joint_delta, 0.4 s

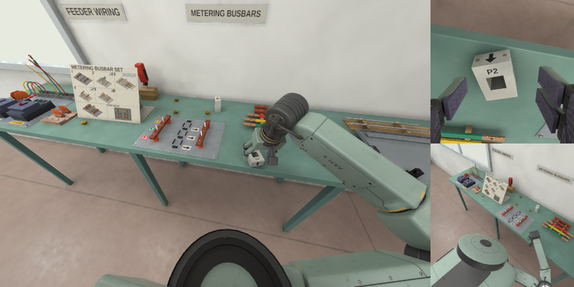R joints 80 92 -67 133 -85 91 -137, 620 -65 87, 32 7 -95, -20 98 0, 78. Torso joints 618. Base. Head 12 45. Camera 236 16 500, 69 15 -71, 21 -98 0

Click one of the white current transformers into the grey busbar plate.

R529453491488482474326500 B500500500
